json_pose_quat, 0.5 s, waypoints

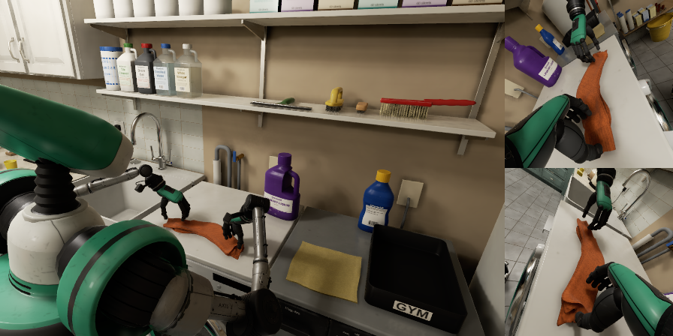R 529 -71 889, -1 0 -100, 33 94 0, 57, tips 15 11 124, 21 83 125, 4 82 125, -13 83 122, -28 85 109. L 516 213 896, 1 0 -100, -47 88 0, 56, tips 15 -11 125, 21 -82 126, 4 -83 125, -13 -82 122, -28 -85 109. Base. Camera -155 -549 1510, 80 48 -37, 52 -85 3
{"right": {"position": [0.529, -0.071, 0.889], "rotation": [0.006, -0.169, -0.986, -0.001], "gripper": 0.057, "thumb": [0.015, 0.011, 0.124], "index": [0.021, 0.083, 0.125], "middle": [0.004, 0.082, 0.125], "ring": [-0.013, 0.083, 0.122], "little": [-0.028, 0.085, 0.109]}, "left": {"position": [0.516, 0.213, 0.896], "rotation": [0.004, -0.242, 0.970, -0.001], "gripper": 0.056, "thumb": [0.015, -0.011, 0.125], "index": [0.021, -0.082, 0.126], "middle": [0.004, -0.083, 0.125], "ring": [-0.013, -0.082, 0.122], "little": [-0.028, -0.085, 0.109]}, "base": [0.000, 0.000, 0.000]}

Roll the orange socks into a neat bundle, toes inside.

{"right": {"position": [0.530, -0.070, 0.869], "rotation": [0.001, -0.166, -0.986, -0.013]}, "left": {"position": [0.517, 0.213, 0.869], "rotation": [0.005, -0.234, 0.972, -0.001], "gripper": 0.057}}
